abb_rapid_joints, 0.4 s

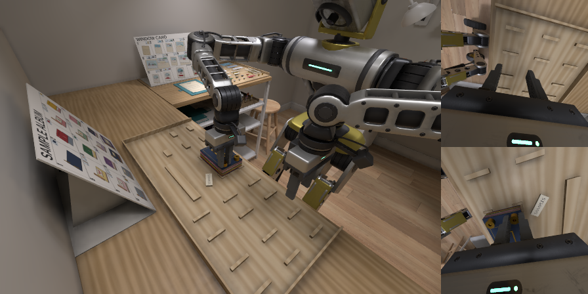R joints 96 22 -105 99 -87 76 165, 421 -52 59, 0 0 -100, 100 1 0, 18. L joints 107 49 -107 120 -82 81 -20, 376 175 116, 0 0 -100, 100 3 0, 50. Torso joints 356. Base. Camera 726 324 472, -49 -64 -59, -80 60 2
T_ROB_R: MoveAbsJ [95.8,22.5,-105.2,99.1,-86.6,76.4,165.2], vmax, fine, tool0;
T_ROB_R: g_MoveTo 17.6;
T_ROB_L: MoveAbsJ [107.3,48.6,-107.3,119.5,-82.2,80.9,-20.0], vmax, fine, tool0;
T_ROB_L: g_MoveTo 50.3;
Set_torso [356.4];
Set_base [0.0,0.0,0.0];

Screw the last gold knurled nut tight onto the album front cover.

T_ROB_R: MoveAbsJ [95.8,22.5,-105.1,99.1,-86.7,76.5,163.3], vmax, fine, tool0;
T_ROB_R: g_MoveTo 32.6;
Set_base [-0.1,0.0,0.0];
